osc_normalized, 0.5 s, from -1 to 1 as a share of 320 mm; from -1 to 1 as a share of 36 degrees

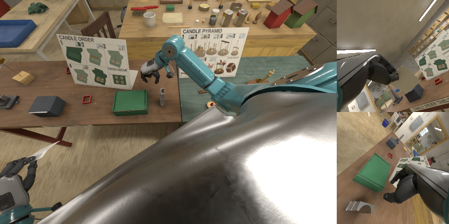R 476 -196 193, 8 -4 -100, 67 74 2, 22, tips 15 21 125, 15 72 126, 6 44 75. L 376 346 211, 85 -15 -50, -49 9 -87, 0, tips 16 -43 124, 21 -54 124, 4 -53 126. Base. Camera 80 -36 649, 38 -26 -89, -56 -83 0

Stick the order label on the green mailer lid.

[0.031, 0.023, -0.081, 0.087, 0.070, -0.183, 0.54, 0.000, 0.000, 0.000, 0.000, 0.000, 0.000, 0.000, 0.000, 0.000, 0.114, -0.339, -0.032, -0.010, -0.003, -0.147, 0.99, 0.000, 0.000, 0.000, 0.000, 0.000, 0.000, 0.000, 0.000, 0.000, 0.000, 0.000, 0.000]
